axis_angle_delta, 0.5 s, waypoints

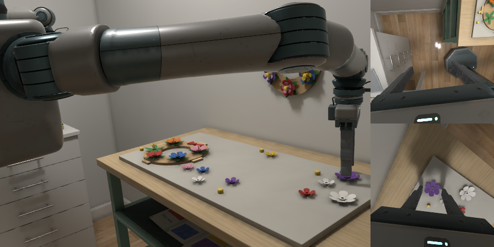R 674 -522 50, 0 0 -100, -95 -32 0, 63. L 353 474 274, 0 0 -100, 0 -100 0, 128. Base. Camera -174 -881 401, 64 73 -23, 74 -67 -9

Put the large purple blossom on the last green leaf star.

right position: 0.0 0.0 -2.0; rotation: -0.03 0.10 -0.99 0.9
left position: 0.0 0.0 0.0
base: 0.0 0.0 0.0
